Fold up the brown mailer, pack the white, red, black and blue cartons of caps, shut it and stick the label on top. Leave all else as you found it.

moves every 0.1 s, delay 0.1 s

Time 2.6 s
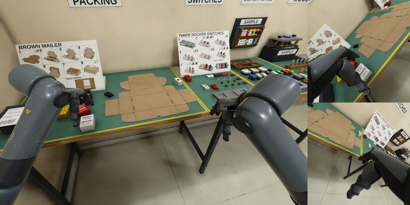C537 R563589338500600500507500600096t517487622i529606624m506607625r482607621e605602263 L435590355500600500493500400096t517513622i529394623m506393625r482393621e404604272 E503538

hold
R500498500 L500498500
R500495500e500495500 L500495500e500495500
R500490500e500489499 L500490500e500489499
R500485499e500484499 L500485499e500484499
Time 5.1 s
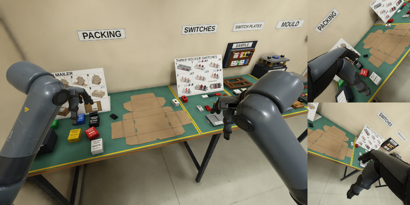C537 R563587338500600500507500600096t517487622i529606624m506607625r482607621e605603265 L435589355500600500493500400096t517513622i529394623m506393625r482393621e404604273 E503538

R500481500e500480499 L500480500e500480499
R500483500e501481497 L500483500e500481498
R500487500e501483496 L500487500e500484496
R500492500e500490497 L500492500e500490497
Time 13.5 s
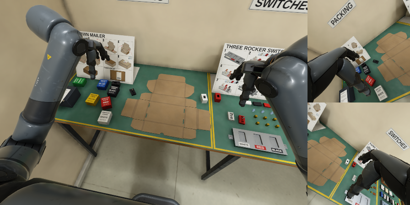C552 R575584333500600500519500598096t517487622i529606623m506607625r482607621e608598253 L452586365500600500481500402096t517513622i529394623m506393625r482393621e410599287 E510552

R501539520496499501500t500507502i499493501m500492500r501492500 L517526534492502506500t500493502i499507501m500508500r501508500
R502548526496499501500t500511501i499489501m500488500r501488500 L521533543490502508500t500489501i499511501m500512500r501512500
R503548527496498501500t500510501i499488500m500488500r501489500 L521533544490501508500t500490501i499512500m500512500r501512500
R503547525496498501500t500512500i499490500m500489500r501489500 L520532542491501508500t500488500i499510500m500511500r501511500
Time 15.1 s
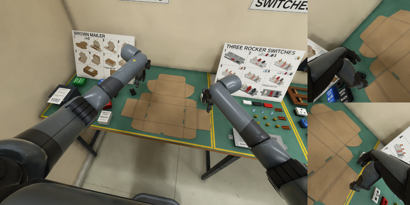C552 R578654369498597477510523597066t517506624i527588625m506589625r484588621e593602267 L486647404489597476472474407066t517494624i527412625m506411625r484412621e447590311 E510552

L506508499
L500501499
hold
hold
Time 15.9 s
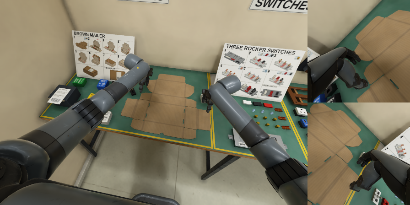C551 R578657369498597478510522597066t517506624i527588625m506589625r484588621e592603267 L489657405493598479470478407066t517494624i527412625m506411625r484412621e451592311 E510552

R499524494 L499523495
R497513487 L497513487
R495511476 L494510477
R494511468i500498500e510509474 L491510469
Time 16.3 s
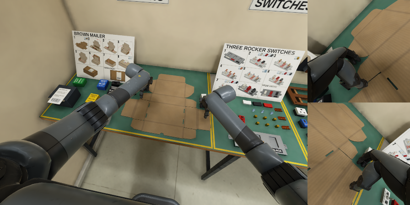C551 R577666367498598480510520597067t517506624i527590625m506588624r484588621e591606264 L489666403494598480470480407067t517494624i527411625m506411625r484412621e452594309 E510552

R493511463i500495500m500499500 L490510464i500504500
R493510460i499494500 L490510461i499506500e470521472
R493510458i499493500 L490509459i499508500
R493510457i499493501 L490509459i499508501m500501500
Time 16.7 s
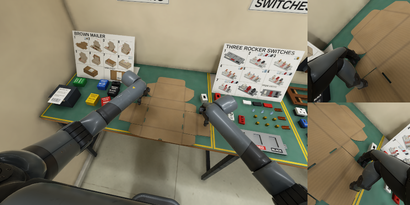C551 R574666354498598482510518598068t517506624i528592624m506588624r484588621e595609251 L487667390495598482470482406068t517494624i528408624m506411624r484412621e439605297 E510552

R493509458i499493501 L490509460496499502500
R493509462 L491508462
R494508466495499500500i499493501 L492508465
R496504474m500500501 L493505474i499506500
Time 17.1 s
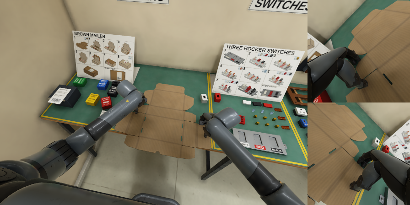C551 R571667337498598482510518598066t517506624i527589624m506588624r484588621e598611234 L483667372495598482471482406066t517494624i527411625m506412624r484412621e427612282 E510552

R498499483 L495501481
R501488498 L501495484
R503477510i500501500 L508490482498501499500
R505472518500497501500i500504500 L516491474499502497500i500499500
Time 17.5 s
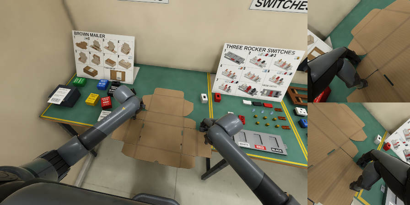C552 R570665331498598479509521597063t517506624i527583625m506588625r484588621e599611232 L482666364494598480471479407064t517494624i527416625m506412624r484412621e425613278 E510552

R507476520501493501500 L522495463500502496500i500496500
R510485518503488501500i500503499m500500499 L527498457501502495500
R512494514504485502500 L529500455501502494500
R513499511504483503500 L528502456501503494500i500499500e498506472
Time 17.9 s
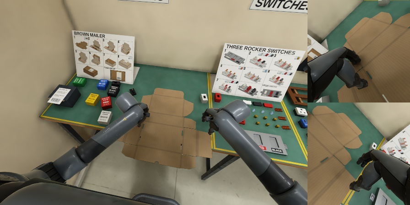C552 R573655339499598480499520598065t517506624i527587625m506588625r484588621e602608238 L491663350500598481467482407065t517494624i527413625m506412624r484412621e424616268 E510552

R513501511505483503500 L525503461501503494500
R513502511506482503500 L518506472
R513502510505482503500 L510509483500501498500
R513502511505482503500 L505512493
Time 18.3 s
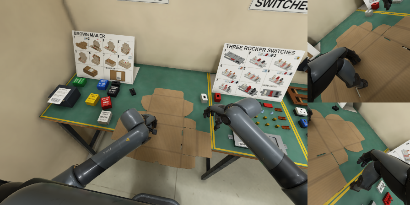C551 R579655344499599487472512595066t517506624i527588624m506588624r484588621e607603240 L501664333506598482463486408065t517494624i527413625m506412624r484412621e423618257 E510552

R513502511505482503500 L501513498500500499500
R514502511505482503500 L500512498m500498501
R514502511505482503500
R514502512505482503500 Lm500496502r500498501
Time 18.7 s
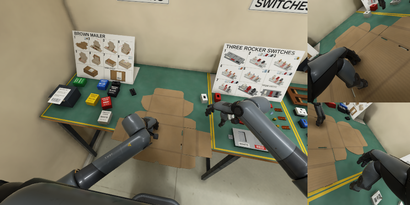C551 R584656349498600494447504585066t517506624i527588624m506588624r484588621e611599245 L502667333508599485462489408064t517494624i527413625m506414623r484413621e424619255 E510552

R513503512505482502500
R513503512505482502500 Lm500495502
R514503512505482503500 Lm500494502r500497501
R514503512505482503500
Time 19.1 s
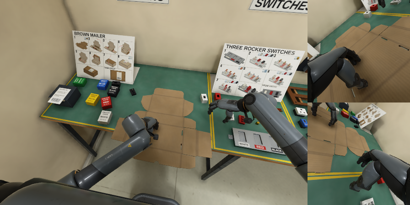C551 R590657354495600500426496568066t517506624i527588624m506588624r484588621e611596252 L502666332508599486463490408064t517494624i527413625m506415623r484413621e424619255 E510552

R513503511504483502500 Lm500494502r500497500
R508502507503490501500 Lm500493503
R503501504 Lr500496500
R500501501500499500500 Lm500492503
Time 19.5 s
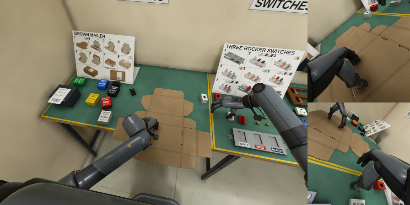C551 R595657357491599505414489549066t517506624i527588624m506588624r484588621e608594261 L502666332508599486463490408064t517494624i527413625m506415624r484413621e424619255 E510552

Lm500491503
Lm500491502
R501501502 Lm500490502
Lr500499500
Rt500513500i500498502m500512500r499510499 Lm500489502
